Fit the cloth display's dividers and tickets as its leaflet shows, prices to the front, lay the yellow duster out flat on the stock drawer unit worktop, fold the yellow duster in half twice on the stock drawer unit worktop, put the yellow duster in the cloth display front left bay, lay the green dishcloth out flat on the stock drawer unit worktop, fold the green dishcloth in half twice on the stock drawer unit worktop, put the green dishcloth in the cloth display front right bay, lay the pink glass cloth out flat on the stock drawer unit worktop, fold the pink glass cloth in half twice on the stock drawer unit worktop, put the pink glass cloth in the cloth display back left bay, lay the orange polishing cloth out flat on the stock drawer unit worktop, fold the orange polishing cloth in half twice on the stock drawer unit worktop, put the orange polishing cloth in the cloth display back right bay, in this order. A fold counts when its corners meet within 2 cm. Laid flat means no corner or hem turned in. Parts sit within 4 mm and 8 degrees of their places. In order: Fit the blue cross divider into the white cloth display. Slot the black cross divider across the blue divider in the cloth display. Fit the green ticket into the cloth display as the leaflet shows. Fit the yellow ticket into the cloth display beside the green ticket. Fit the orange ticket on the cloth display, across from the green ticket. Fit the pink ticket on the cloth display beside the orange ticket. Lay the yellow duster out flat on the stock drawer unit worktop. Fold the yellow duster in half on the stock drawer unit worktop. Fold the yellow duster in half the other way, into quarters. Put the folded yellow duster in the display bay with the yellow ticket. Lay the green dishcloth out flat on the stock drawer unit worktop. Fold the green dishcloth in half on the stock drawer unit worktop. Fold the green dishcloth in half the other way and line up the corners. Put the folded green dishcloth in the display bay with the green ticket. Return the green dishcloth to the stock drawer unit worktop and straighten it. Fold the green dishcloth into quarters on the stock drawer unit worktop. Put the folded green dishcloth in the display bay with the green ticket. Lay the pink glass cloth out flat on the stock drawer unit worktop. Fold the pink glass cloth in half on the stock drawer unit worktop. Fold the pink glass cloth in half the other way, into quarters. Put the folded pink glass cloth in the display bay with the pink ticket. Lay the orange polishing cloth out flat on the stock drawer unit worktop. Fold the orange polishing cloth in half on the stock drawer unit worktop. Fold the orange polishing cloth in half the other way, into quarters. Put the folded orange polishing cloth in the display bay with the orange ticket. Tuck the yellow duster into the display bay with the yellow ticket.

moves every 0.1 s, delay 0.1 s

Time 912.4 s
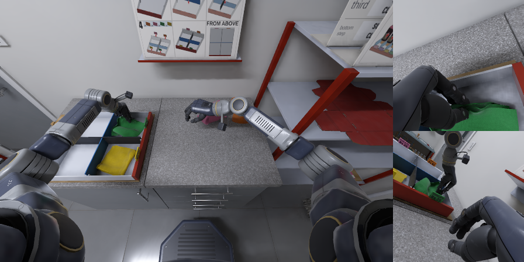C552 R493624363456588516417453530007t515536625i523558626m507557626r490540566l479539560e592598294 L409645382516598491532486406000t514464626i524450626m506448626r490457556l478458551e394588284 E500552

hold
hold
L500500499502500502500e499498500
L501502499504500503500
L501503499507500503500
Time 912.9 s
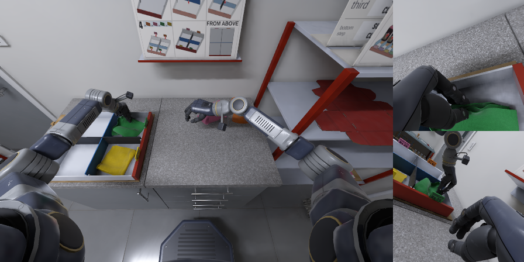C552 R493624363456588516417453530007t515536625i523558626m507557626r490540566l479539560e592598294 L409645382514599493533489406000t514464626i524450626m506448626r490457556l478458551e393588283 E500552

L502505498508500504500
L502506498508500505500
L502505498508500504500
L502504498506500503500
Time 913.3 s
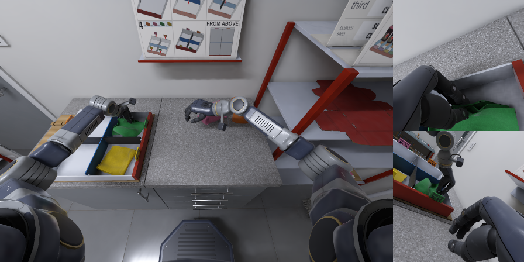C552 R493624363456588516417453530007t515536625i523558626m507557626r490540566l479539560e592598295 L409648383508600504533501406000t514464626i524450626m506448626r490457556l478458551e392593278 E500552

L501503498504500502500
L501501498503500501500t502480493i497507497m500507496r500501502l500501501
L500499497502500501500t502489496i499499500m500502498r500501503l500501503
L500498497502500501500t501504498i500489500m500490499r500502508l501503506
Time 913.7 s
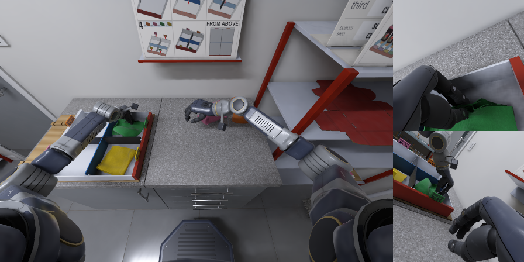C552 R493624363456588516417453530007t515536625i523558626m507557626r490540566l479539560e592598295 L409649383506599510533507406001t514464626i524450626m506448626r490457556l478458551e392595277 E500552

L501497497502500501500t501496499i500495500m499498500r500501505l501502507
L501495498t501505499i500489499m500490500
L500494498501500500500t500503500i500494499m500497500r500500502
L500490499501501501500t500509500i500491500m500492500e497494502
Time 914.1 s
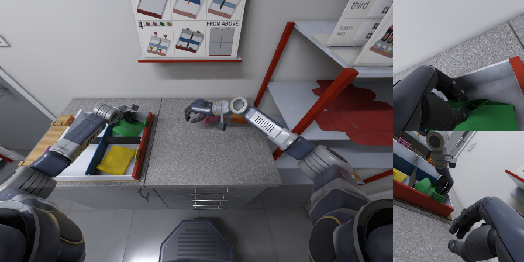C552 R493624363456588516417453530007t515536625i523558626m507557626r490540566l479539560e592598295 L409648382505599512533510406011t515466624i524440626m506439626r490459563l479461559e391595275 E500552

L501486500502502503500t500506500r500500502e496491503
L501480501503503504500m500496500
L501477499503504503500t500499500i500501500m500501500r500501501
L500476496504505504500r500501501
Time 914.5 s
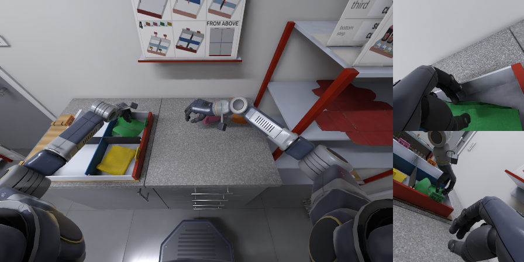C552 R493624363456588516417453530007t515536625i523558626m507557626r490540566l479539560e592598295 L409641383501599516529515405024t515472624i524434626m506434626r490459565l479461559e389592274 E500552

L500477493505505506500t500497500i500504500m500504500
L500482492505506505500t500494499i500503499m500503499
L499488494504506503500t500499500i500501500m500501500
L499493496t500499500i500501500
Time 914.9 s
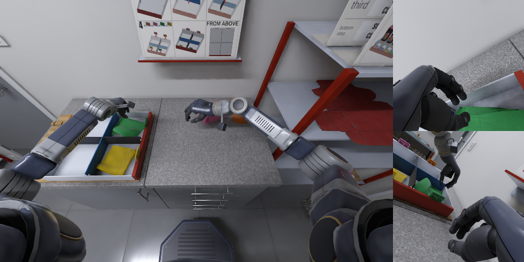C552 R493624363456588516417453530007t515536625i523558626m507557626r490540566l479539560e592598295 L408633381496598522521522405017t515469624i524437625m506437625r490460566l479461559e387591270 E500552

L500497498501501501500t500501500
hold
hold
L500500499498501500500t500505500i500495500m500496500
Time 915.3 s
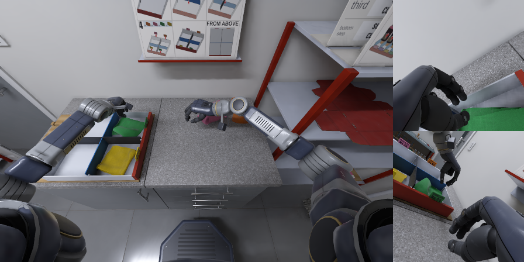C552 R493624363456588516417453530007t515536625i523558626m507557626r490540566l479539560e592598295 L408631380495597524517524405016t515468624i524438625m506437626r490460566l479461559e386590269 E500552

L499501498497503500500
L498502498495504501500t500512500i500488500m500488500e497488506
L498504497494505501500t500503500i500497500m500497500e497485508
L498504497493506501500t500509500i500491500m500491500e498487508
